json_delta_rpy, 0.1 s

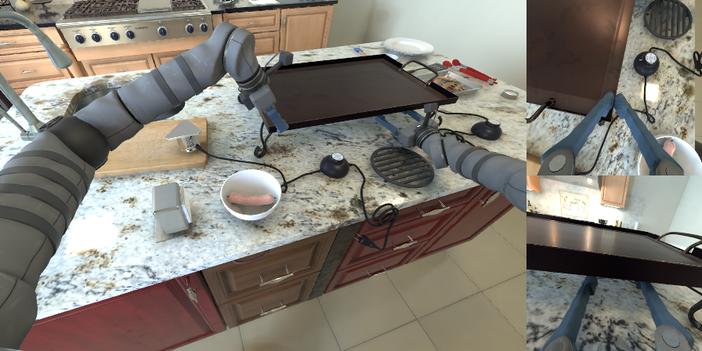R 888 -352 64, 94 32 -9, 33 -89 32, 70. L 660 26 133, 28 -41 -87, -90 -42 -9, 2. Camera 99 9 513, 69 8 -72, 12 -99 0

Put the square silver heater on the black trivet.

{"right": {"position": {"x": 1.8, "y": -4.2, "z": 0.5}, "rotation": {"roll": 0.1, "pitch": 0.1, "yaw": -1.6}, "grip": 0.55}, "left": {"position": {"x": 0.0, "y": 0.1, "z": 0.0}, "grip": 0.00}}
